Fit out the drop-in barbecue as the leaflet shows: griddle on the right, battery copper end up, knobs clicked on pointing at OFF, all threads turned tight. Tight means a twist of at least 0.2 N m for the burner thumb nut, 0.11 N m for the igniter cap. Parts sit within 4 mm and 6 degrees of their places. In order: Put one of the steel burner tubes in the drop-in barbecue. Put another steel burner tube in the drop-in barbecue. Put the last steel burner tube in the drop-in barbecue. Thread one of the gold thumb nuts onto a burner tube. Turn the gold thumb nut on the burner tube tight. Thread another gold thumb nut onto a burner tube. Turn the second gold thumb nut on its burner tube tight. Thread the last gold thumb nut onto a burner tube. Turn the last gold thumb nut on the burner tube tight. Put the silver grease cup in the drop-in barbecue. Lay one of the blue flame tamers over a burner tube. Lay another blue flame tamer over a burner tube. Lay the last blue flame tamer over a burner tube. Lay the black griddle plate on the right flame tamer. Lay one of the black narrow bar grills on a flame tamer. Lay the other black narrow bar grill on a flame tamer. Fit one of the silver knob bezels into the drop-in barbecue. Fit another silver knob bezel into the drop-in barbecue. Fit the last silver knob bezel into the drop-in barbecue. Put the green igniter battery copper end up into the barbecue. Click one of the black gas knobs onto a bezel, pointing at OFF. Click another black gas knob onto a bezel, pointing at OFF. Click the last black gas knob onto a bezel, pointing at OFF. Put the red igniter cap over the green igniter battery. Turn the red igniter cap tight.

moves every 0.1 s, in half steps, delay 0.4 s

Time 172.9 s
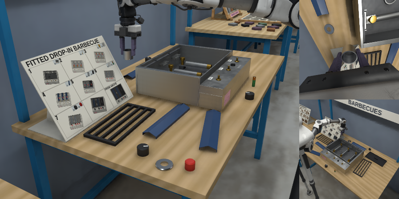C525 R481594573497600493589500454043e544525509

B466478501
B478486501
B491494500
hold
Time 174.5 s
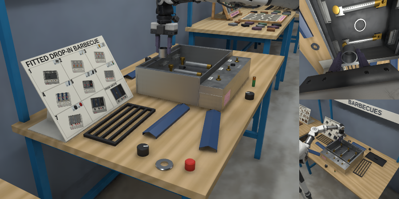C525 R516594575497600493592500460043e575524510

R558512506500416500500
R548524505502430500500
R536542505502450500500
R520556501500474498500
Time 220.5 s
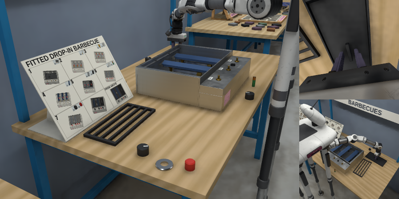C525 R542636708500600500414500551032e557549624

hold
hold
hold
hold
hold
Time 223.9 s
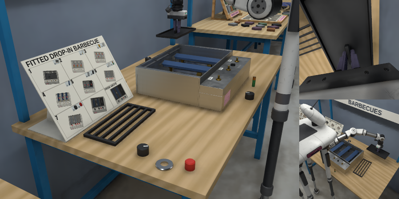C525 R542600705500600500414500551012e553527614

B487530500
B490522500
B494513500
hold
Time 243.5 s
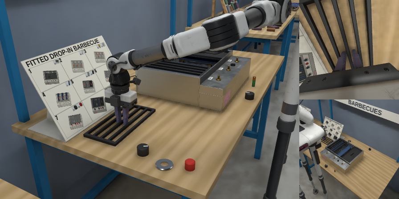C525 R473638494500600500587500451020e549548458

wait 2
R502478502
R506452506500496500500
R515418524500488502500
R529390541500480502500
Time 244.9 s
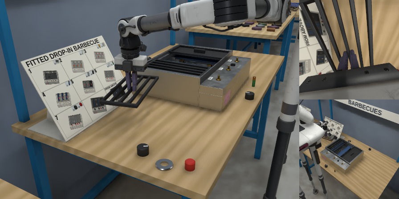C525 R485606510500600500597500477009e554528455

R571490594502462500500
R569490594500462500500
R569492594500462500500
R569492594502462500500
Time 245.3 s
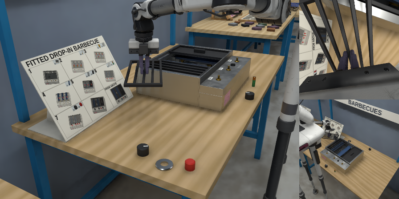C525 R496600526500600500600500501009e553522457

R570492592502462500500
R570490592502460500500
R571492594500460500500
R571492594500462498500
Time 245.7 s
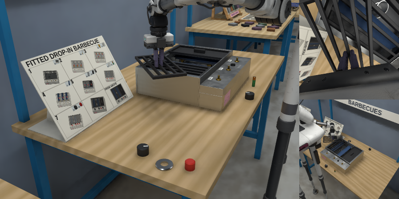C525 R513600548499600500594501534009e545517467

R570492592502462498500
R570492590502462500500
R570492590500462500500e458516591
R568494588500462500500e458538593
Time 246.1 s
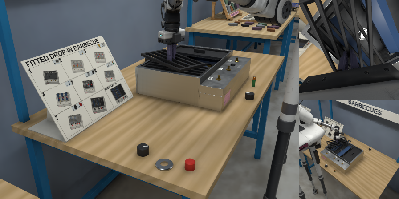C525 R527600567500600499579501561009e535514482

R552506571502472500500
R533514545502484500500
R517508520500492498500
hold
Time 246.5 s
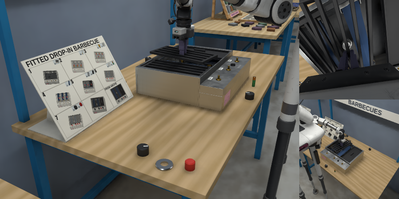C525 R541600586500600499558501582009e526516501

hold
R500492498
hold
hold
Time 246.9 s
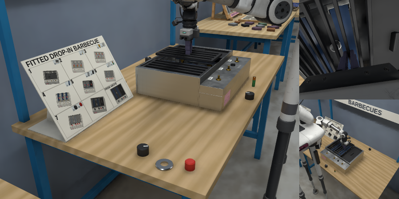C525 R546603593500600499551500586009e524519509

hold
R498496498502498504500
R496502498504498508500
R498508498504500506500
R502510500502502504500
R504506498
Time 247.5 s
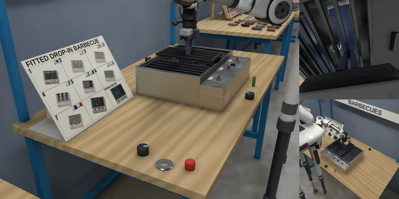C525 R546603592500600500551500586009e524519508

R506498496
R506498496500498498500
R504504498498498496500
R500508500496500494500
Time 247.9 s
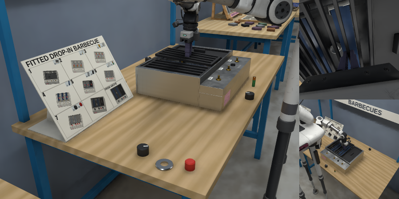C525 R545607592496600502551500586009e524520509

R500508500
R500502500500500498500
hold
hold
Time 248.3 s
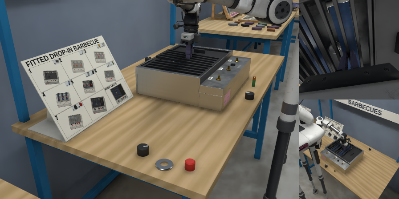C525 R546609592498600501550500586009e523521509

R500502500500500500511
hold
hold
hold
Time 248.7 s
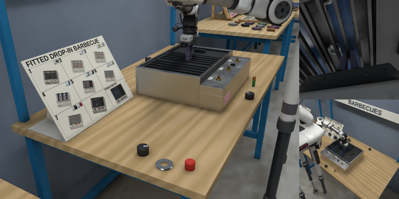C525 R546610592499600500551500586009e523522509

hold
hold
R500496500
R498478502
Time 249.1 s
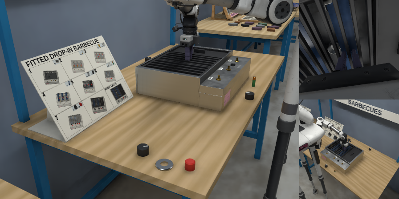C525 R546610592499600500551500586020e523522509

R496458508500500500508
R487454536
R474460571500500500516
R466466591
R467470595500500500524
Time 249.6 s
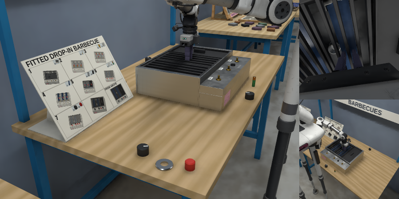C525 R546607592499600500551500586020e524520509

R467476597
R465482597500500500508
R463490599
R465498599500500502508
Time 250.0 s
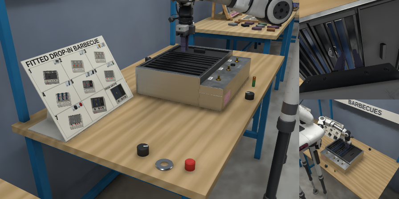C525 R540599607500600500551500586038e523519523

R465514597
R466534591500500502505
R470556581
R474574569502500500504
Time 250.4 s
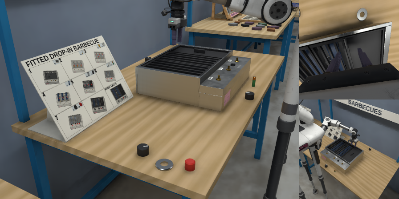C525 R534596625500600500551500586052e523521537

R478586557
R481590547
R487578532
R492560516
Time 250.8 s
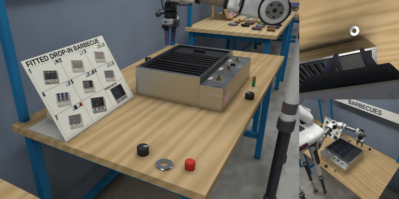C525 R526604646500600499551501586069e527531559

R496534506
R498514502500500502500
R498502500
hold
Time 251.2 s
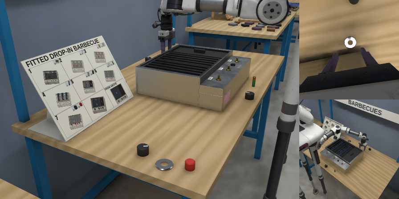C525 R523620655500600500551500586069e530542567

hold
hold
R502520502
R502542504
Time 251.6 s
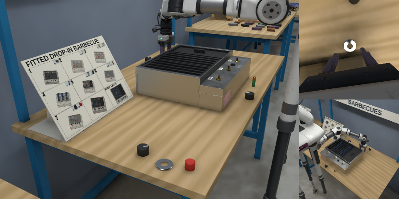C525 R522623656499600500551500586069e531543568

R504560504
R502564504
R502556502
R502540500
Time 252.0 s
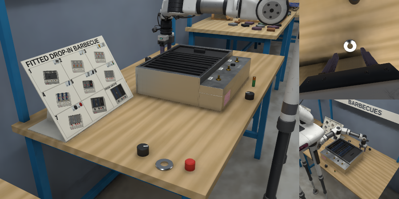C525 R522626656499600500550500586069e531545569

R500518500
hold
R500506500500500500460
R500506500500500500460
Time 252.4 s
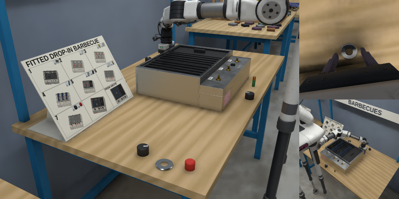C525 R523638656499600500550500586069e533551571

R500506500500500500460
R500506500500500500460
R498506500500500500460
R500506500500500500490
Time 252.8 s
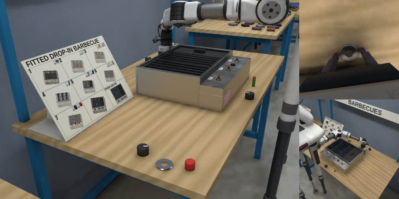C525 R523638656500600501551500586067e533551571

R500506500500500500490
R500506500500500500490
hold
hold
hold
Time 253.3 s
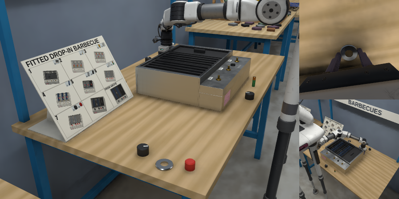C525 R523638656500600501551500586053e533551571

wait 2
R498478500
R498446500
R498410500
R502390498
R508384496
R516388490
R541406473
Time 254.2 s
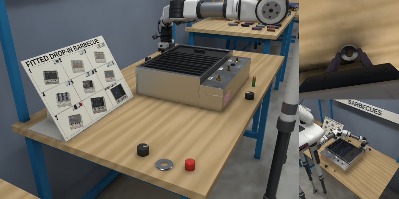C525 R523628656500600501551500586053e531546569

R563428454
R582458442
R590482436
R596496433
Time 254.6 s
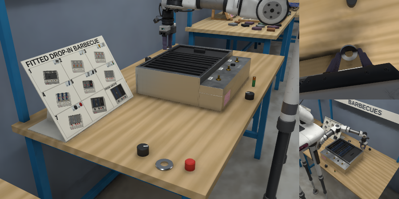C525 R527606654499600501551500586053e529532564

R596500431
R596502431e493484468
R596502433e495488476
R598502433
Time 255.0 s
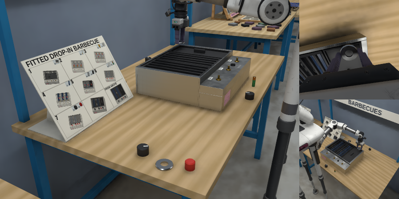C525 R545600641499600501551500586053e526524553

R598502433
R596502431
R596504433
R598506433
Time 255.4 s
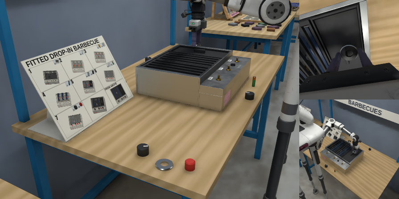C525 R565600626499600500551500586053e525520548

R598506433
R596504433
R592506435
R571518450
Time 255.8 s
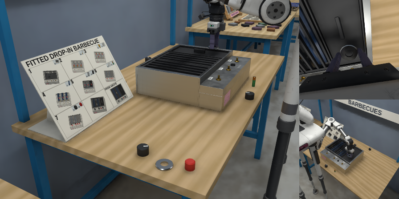C525 R586601612499600500550500586053e527516549

R545528469
R522522487
R506508496
hold
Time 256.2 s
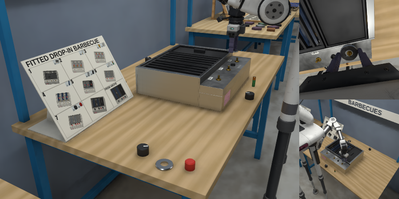C525 R604603599499600500551501586053e530515557

hold
hold
hold
hold
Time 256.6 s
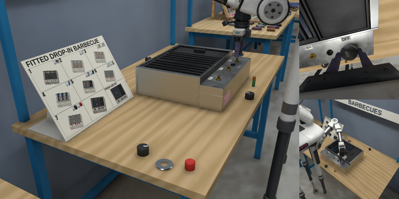C525 R606606597500600500550500586053e530516559

hold
hold
R500502502
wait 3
R498510498
R496522496
R496532496
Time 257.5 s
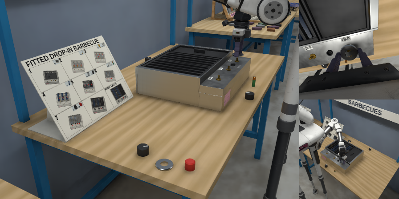C525 R606606598499600500551500586053e531517559

R498532498
R500526500
R500520500
hold
R500504500
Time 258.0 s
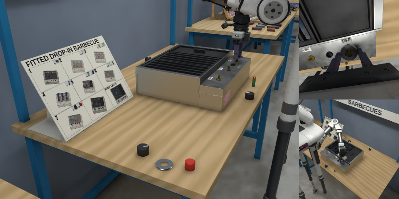C525 R606611597499600500551501586053e530520561

hold
hold
R500502500500500500510
hold
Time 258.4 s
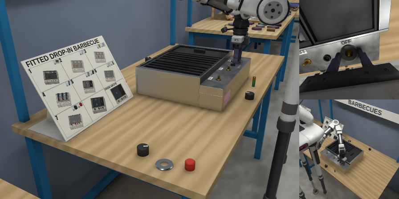C525 R606614597500600500551500586053e530521561

hold
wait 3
R500488500
R500464500
R484442500
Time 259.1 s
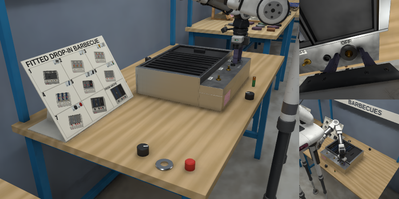C525 R606614597500600500550500586063e530521561

R454434501
R422450502
R398476505e471494393
R384494505500500500503e475508395
R382500505
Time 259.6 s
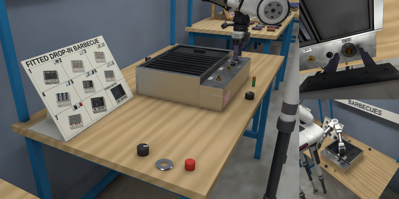C525 R603606597499600500551500586063e529515553

R382500503
R382502503
R382502505
R382500505
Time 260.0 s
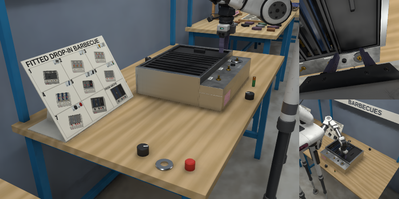C525 R582601598500600500551500586063e524515532

R382500505
R384500503
R384500503
R382500503
